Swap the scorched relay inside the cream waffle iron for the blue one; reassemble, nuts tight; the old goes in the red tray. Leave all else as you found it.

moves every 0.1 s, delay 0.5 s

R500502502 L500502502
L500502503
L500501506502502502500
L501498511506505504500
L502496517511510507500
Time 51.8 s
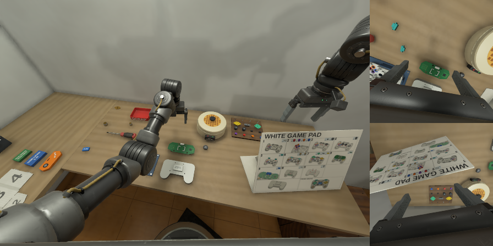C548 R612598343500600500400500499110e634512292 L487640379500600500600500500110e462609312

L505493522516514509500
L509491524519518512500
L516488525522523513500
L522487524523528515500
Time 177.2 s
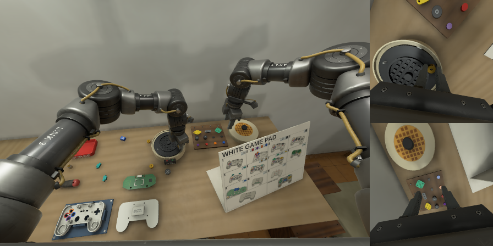C550 R555640367500600500506500400050e585542319 L492659347500600500561500421019e434566322

hold
hold
hold
hold
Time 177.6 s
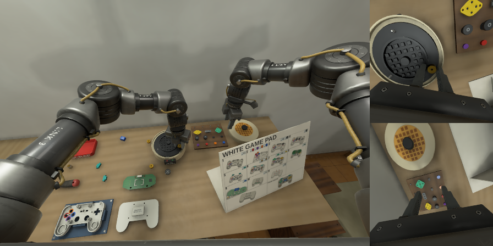C550 R556640367500600500506500400050e585542319 L491659346500600500595500467028e434566322

hold
L497501497500525500500
L497501497500550500500
L498501497500564500500e534485498
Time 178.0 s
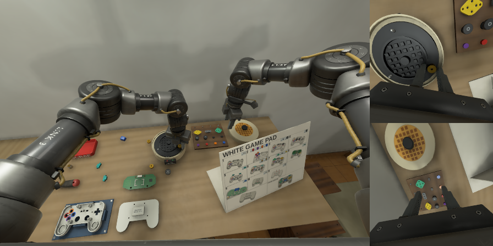C550 R556640367500600500506500400050e586542319 L492659346500600500594500466028e435566322

L498501497499564500500
L497501498499564500500
L497501498500564500500e536486496
L496502498500565500500
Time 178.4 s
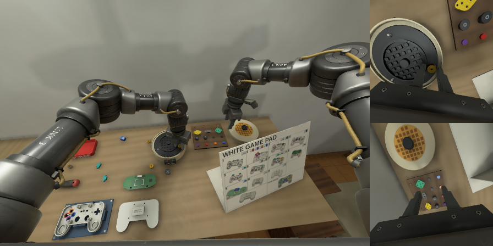C550 R556640367500600500506500400050e586542319 L492659346500600500585500448028e435565322

L497501498500564500500e533497496
L497501497500564500500e526507496
L497501497500564500500e525510497
L496502498500564500500e526508496
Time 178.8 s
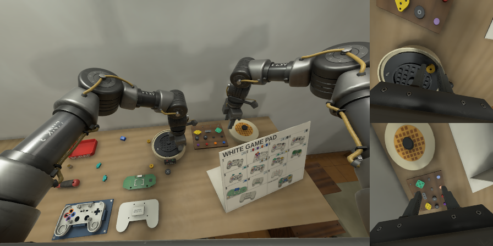C550 R556639367500600500506500400050e586542319 L492659346500600499513499401028e437558322

L496502498500565500500e526509497
L497502497500565500500e526508496
L497502497500565501500e527510496
L497502497500564501500e528507496
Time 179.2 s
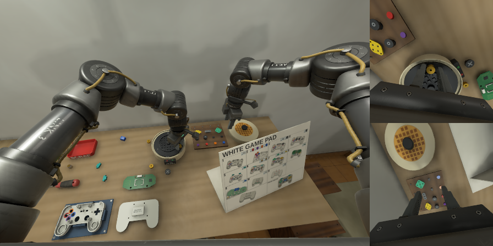C550 R556640367500600500506500400050e585542319 L492659346500600499432500427028e440553322

L497501497500564500500e525506496
L497501497500564500500e525507497
L497501498500564500500e525507496
L496502498500564500500e525507497
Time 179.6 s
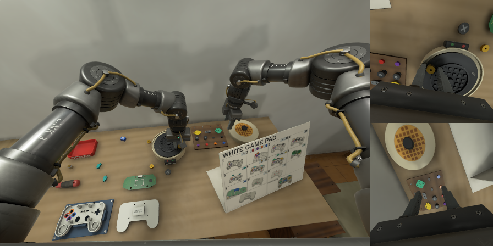C550 R556640367500600500506500400050e586542319 L492660346500600500400500507028e440554322

L496502498500565500500e525507497
L497501498500564501500e526508496
L497501498500565501500e526509497
L497502497499565500500
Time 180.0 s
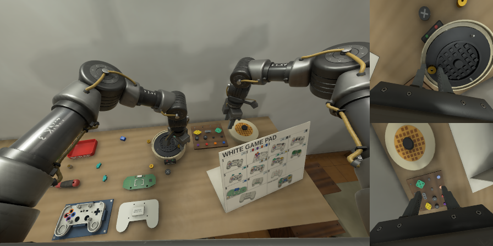C550 R556640367500600500506500400050e585542319 L492659346499600500442500582028e440553322

L497500499500560500472
L497501498500539500500
hold
L496501497500503501500
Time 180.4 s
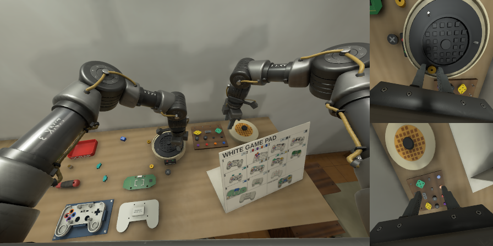C550 R556640367500600500506500400050e586541319 L492659346500600501527500596028e440553322

L496501497500497501500
L496501497500476501500
L496501497500452500500
L496501497500438500500
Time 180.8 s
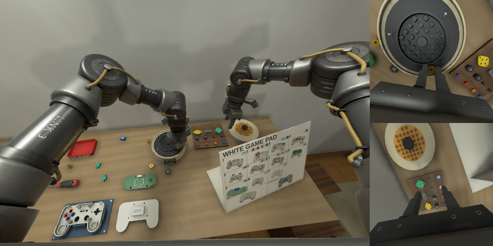C550 R556639367500600500506500400050e585542319 L492659346500600500582500558019e442549322

L496502497500436500500
L496502497500436500500
L496502497500435500500
L496502496500435501500
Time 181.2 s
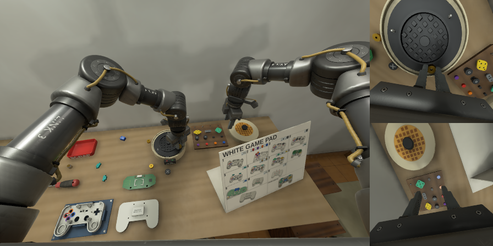C550 R556639367500600500506500400050e585542319 L492659346500600501569500572019e441550322

L497502496500436501500
L497502496500436501500e527514495
L497502496500435500500e527507496
L497502495500436500500e529501497
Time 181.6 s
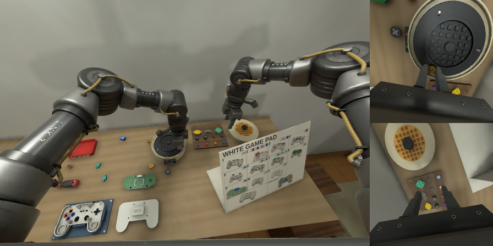C550 R556639367500600500506500400050e585542319 L492659346500600500488500599019e437558322

L497502495500436501500e529502496
L497502495499436501500e530502496
L497502495500436501500e529502496
L497502495500436501500e528502496
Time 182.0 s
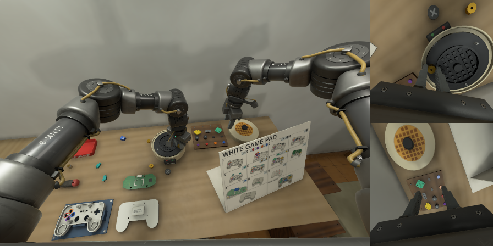C550 R556639367500600500506500400050e585542319 L492659346499600500415499553019e435565322

L497502495500436501500e530502497
L497502495499436500500e530501498
L497502495500437501500e528502496
L498502495500437501500e529504496
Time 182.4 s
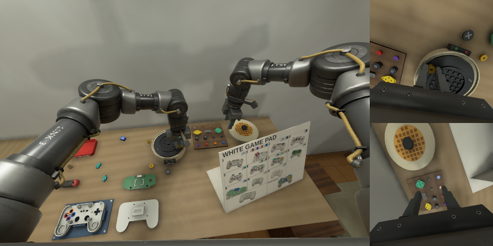C550 R556640367500600500506500400050e585542319 L492659346500600499406499467019e435565322

L498502496500437501500e529502496
L498502496500437500500e528501497
L498502496500437500500e530503498
L498502496500435500500e528502497
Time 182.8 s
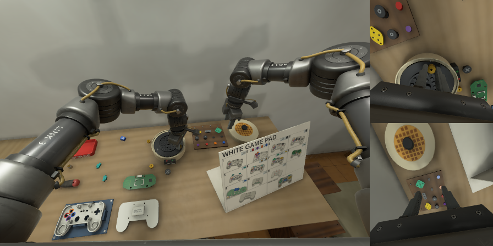C550 R556640367500600500506500400050e585542319 L492659346500600499467499406019e435565322

L498502496500440500510e528506497
L498502496500462500509
hold
L497502496499498500500
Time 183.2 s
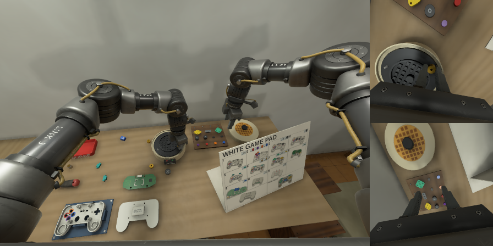C550 R556639367500600500506500400050e585542319 L492659346500600500551500414019e435565322

hold
L498501496
hold
hold
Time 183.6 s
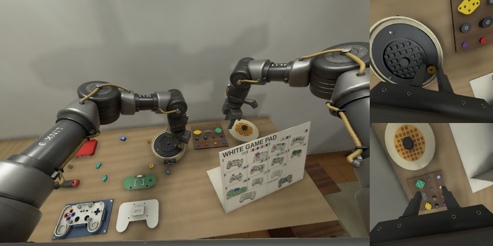C550 R556640367500600500506500400050e586542319 L492659346500600500594500465029e434566321

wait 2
L497501497500525501500
L497501497500549501500
L497501497500563500500e535485499
L498501497500564500500
L497501498500565500500
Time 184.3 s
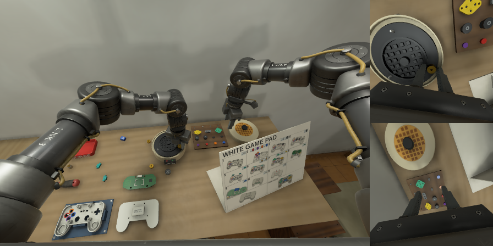C550 R556640367500600500506500400050e586542319 L492659346501600499594499465028e434567321

L497501498500565500500e537486497
L497501498500564500500
L497501498500564500500e535494497
L497502497500565500500e529504497
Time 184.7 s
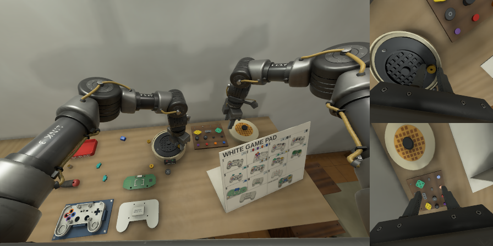C550 R556640367500600500506500400050e586542319 L492659346500600499563499422028e436563322

L496502497500564500500e525508497
L496501498500565500500e526507497
L496502498500564501500e528508496
L497501498500564501500e529508497
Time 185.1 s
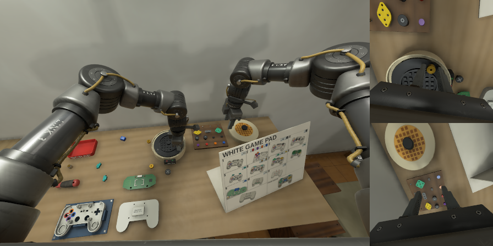C550 R556640367500600500506500400050e586542319 L492659346500600499480499402028e439555322

L497501497500564500500e525508497
L497502497499565500500e525509496
L497502497500564500500e525508497
L497502497500564500500e526506496
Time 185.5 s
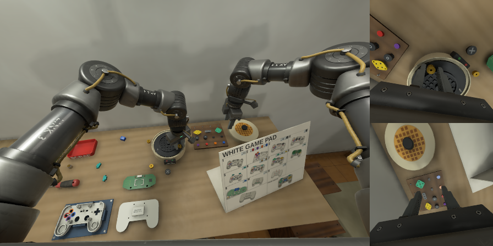C550 R556639367500600500506500400050e585542319 L492659346500600500411500455028e440553322

L497501498500564500500e526506496
L497501498500565500500e525508497
L497501498500565500500e524509497
L496502498500565501500e527507496
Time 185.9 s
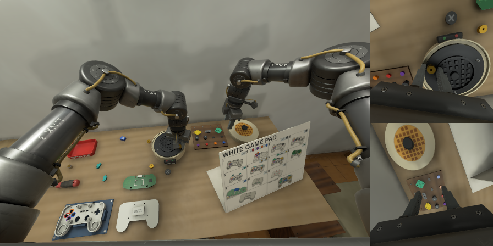C550 R556640367500600500506500400050e585542319 L492659346499600500409500540028e440553322

L496502498500565501500e527507496
L497501498500565500500e525506496
L497501497500560500472
L497501498500539500500
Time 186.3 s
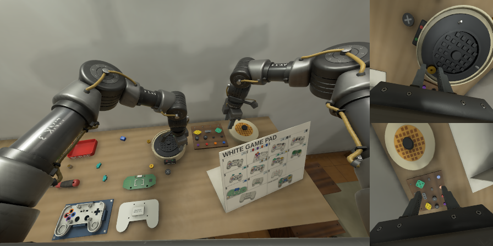C550 R556640367500600500506500400050e586542319 L492659346500600500474500596028e440553322

hold
L497502498500503501500
L497502498500497501500
L497502498500476500500
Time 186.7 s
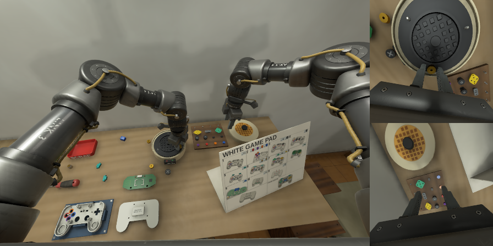C550 R556639367500600500506500400050e586542319 L492659346500600500558500581028e440553322

L497502498500452500500
L497502498500438500500
L497502497500436500500
L497502497500435500500
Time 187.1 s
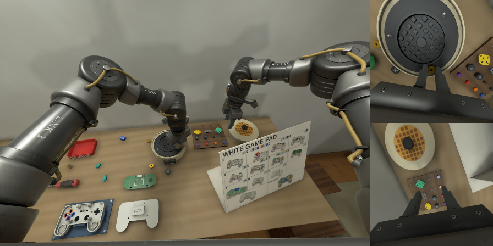C550 R556639367500600500506500400050e586542319 L492659346500600500583500556019e441550322

L497502497500436501500
L497502496500436501500
L497502496500435501500e525516495
L497502496500436500500e527510497
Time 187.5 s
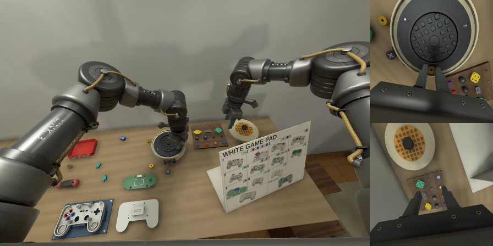C550 R556639367500600500506500400050e586542319 L492659346500600500543500590019e439555322

L497502496500435500500e527505497
L497502496500436501500e528503496
L497502496500436501500e530503497
L497502496500436501500e530503497
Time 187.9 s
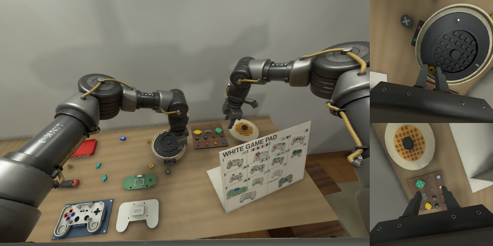C550 R556639367500600500506500400050e586542319 L492659346499600500457500590019e436562322

L497502496500437501500e530502497
L497502496500436501500e530502497
L497502496500435501500e530504497
L497502496500436501500e530503497
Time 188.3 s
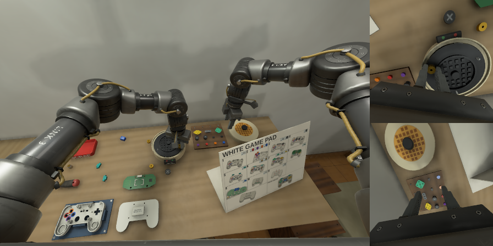C550 R556640367500600500506500400050e585542319 L492659346500600499403500523019e435565322

L497502496500437501500e530502497
L497502496500436501500e530503497
L497502496500436501500e530503497
L497502496500436500500e529501498
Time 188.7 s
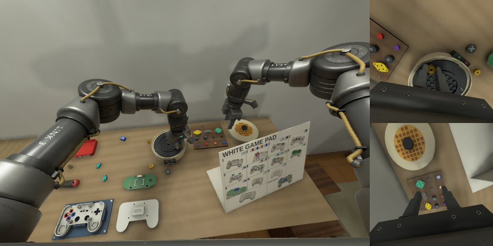C550 R556640367500600500506500400050e585542319 L492659346500600499421500439019e435565322

L497502496500436500500e529502498
L497502496500436500500e527504497
L497502495499440500510e527509497
L497502495499462500509
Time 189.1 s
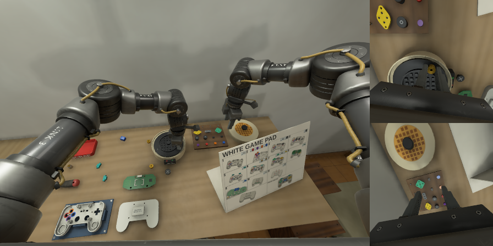C550 R556640367500600500506500400050e585542319 L492659346500600500498500400019e435565322

hold
L498502496500498500500
L499501496
R499501497
